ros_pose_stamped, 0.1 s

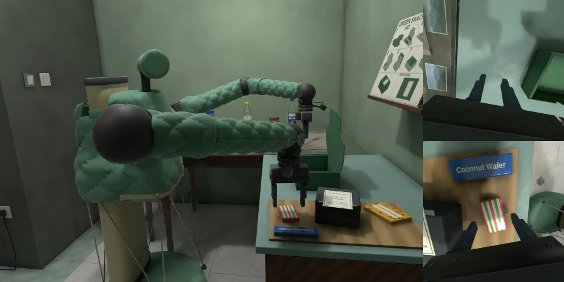R 645 -341 55, -1 1 -100, -99 -14 1, 74. L 755 256 137, 0 -1 -100, 0 -100 1, 34. Base. Camera 601 -1214 463, -21 95 -23, 98 20 -6
right_pose: {position: {x: 0.6454, y: -0.3405, z: 0.0554}, orientation: {x: -0.754, y: 0.657, z: 0.005, w: 0.001}}
right_gripper: {position: 0.0742}
left_pose: {position: {x: 0.7552, y: 0.2558, z: 0.1374}, orientation: {x: 1.000, y: 0.000, z: 0.000, w: 0.004}}
left_gripper: {position: 0.0342}
base: {forward: 0.0000, left: 0.0000, turn_left: 0.000}

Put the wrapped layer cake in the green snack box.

right_pose: {position: {x: 0.6468, y: -0.3420, z: 0.0558}, orientation: {x: -0.754, y: 0.657, z: 0.005, w: 0.001}}
left_pose: {position: {x: 0.7551, y: 0.2557, z: 0.1375}, orientation: {x: 1.000, y: 0.000, z: 0.000, w: 0.004}}
